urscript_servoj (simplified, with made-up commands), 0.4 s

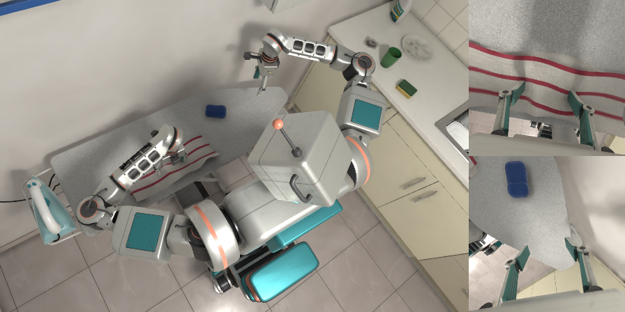R joints 110 43 -102 97 -112 109 -51, 559 -271 1028, 0 0 -100, 93 -37 0, 87. L joints 67 48 -70 126 -147 125 34, 423 227 894, 1 0 -100, 6 -100 0, 101. Torso joints 288. Camera -42 426 2141, 28 -34 -90, -50 -85 17
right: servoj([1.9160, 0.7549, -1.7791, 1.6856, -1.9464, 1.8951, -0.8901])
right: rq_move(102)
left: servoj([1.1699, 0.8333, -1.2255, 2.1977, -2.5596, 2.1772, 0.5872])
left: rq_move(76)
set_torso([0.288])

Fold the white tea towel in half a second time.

right: servoj([1.9176, 0.7520, -1.7792, 1.6815, -1.9458, 1.8969, -0.8922])
left: servoj([1.1688, 0.8313, -1.2360, 2.1938, -2.5646, 2.1781, 0.5859])
left: rq_move(104)
